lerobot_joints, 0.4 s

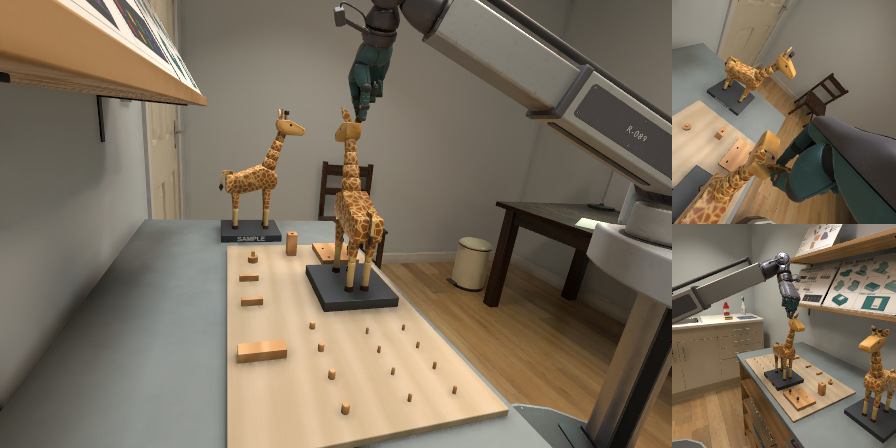R joints -6 113 241 -31 -108 65, 733 -13 375, -13 10 -99, 30 -94 -13, 0, tips 16 39 122, 17 58 121, 7 32 70, -8 28 65, -17 31 56. Torso joints 609. Camera 732 745 354, 4 -96 -28, -99 -7 10
{"j1.pos": -5.8, "j2.pos": 112.9, "j3.pos": 241.3, "j4.pos": -31.5, "j5.pos": -108.1, "j6.pos": 64.7, "grip.pos": 0, "thumb_x.pos": 16.0, "thumb_y.pos": 38.8, "thumb_z.pos": 122.4, "index_x.pos": 17.4, "index_y.pos": 57.6, "index_z.pos": 121.5, "middle_x.pos": 6.5, "middle_y.pos": 32.4, "middle_z.pos": 69.6, "ring_x.pos": -8.3, "ring_y.pos": 28.3, "ring_z.pos": 65.4, "little_x.pos": -17.1, "little_y.pos": 31.1, "little_z.pos": 56.3, "t1.pos": 608.8}

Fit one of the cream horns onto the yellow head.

{"j1.pos": -5.8, "j2.pos": 112.9, "j3.pos": 241.3, "j4.pos": -31.5, "j5.pos": -108.1, "j6.pos": 64.7, "grip.pos": 1, "thumb_x.pos": 15.5, "thumb_y.pos": 32.9, "thumb_z.pos": 121.4, "index_x.pos": 16.4, "index_y.pos": 62.6, "index_z.pos": 122.5, "middle_x.pos": 6.5, "middle_y.pos": 33.5, "middle_z.pos": 81.6, "ring_x.pos": -8.6, "ring_y.pos": 29.4, "ring_z.pos": 71.4, "little_x.pos": -16.8, "little_y.pos": 30.0, "little_z.pos": 64.5, "t1.pos": 608.8}
